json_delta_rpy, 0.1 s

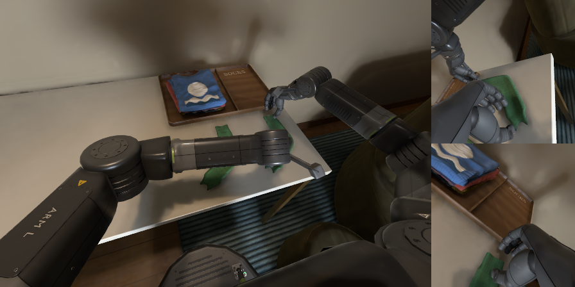R 559 -389 825, -3 -1 -100, 100 4 -3, 36, tips 15 21 125, 21 73 126, 4 72 125, -13 74 122, -27 75 110. L 348 -286 833, 5 -7 -100, -62 78 -9, 36, tips 15 -21 124, 21 -72 125, 4 -72 125, -12 -73 122, -27 -75 110. Base. Head -17 49. Camera 109 13 1325, 56 -22 -80, -30 -95 5

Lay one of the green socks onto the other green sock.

{"right": {"position": {"x": 0.2, "y": -0.4, "z": -1.4}}, "left": {"position": {"x": -0.3, "y": -0.4, "z": -4.0}}}
